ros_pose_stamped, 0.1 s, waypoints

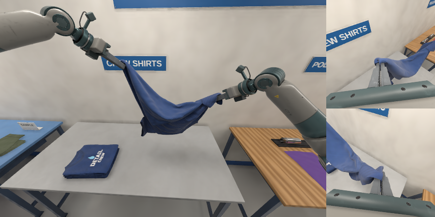R 735 -246 1397, 65 39 -65, 51 -86 -1, 4. L 735 266 1579, 68 -39 -61, -50 -87 0, 4. Base. Head 4 30. Camera 147 6 1673, 86 6 -50, 7 -100 0
right_pose: {position: {x: 0.7353, y: -0.2461, z: 1.3967}, orientation: {x: -0.876, y: -0.240, z: -0.403, w: 0.114}}
right_gripper: {position: 0.0040}
left_pose: {position: {x: 0.7349, y: 0.2665, z: 1.5786}, orientation: {x: 0.868, y: -0.231, z: 0.424, w: 0.113}}
left_gripper: {position: 0.0044}
base: {forward: 0.0000, left: 0.0000, turn_left: 0.000}
head: {pan: 0.071, tilt: 0.525}

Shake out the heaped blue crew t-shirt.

right_pose: {position: {x: 0.7352, y: -0.2866, z: 1.4923}, orientation: {x: -0.890, y: -0.238, z: -0.374, w: 0.105}}
right_gripper: {position: 0.0000}
left_pose: {position: {x: 0.7339, y: 0.2968, z: 1.5260}, orientation: {x: 0.889, y: -0.237, z: 0.378, w: 0.102}}
left_gripper: {position: 0.0000}
head: {pan: 0.073, tilt: 0.526}
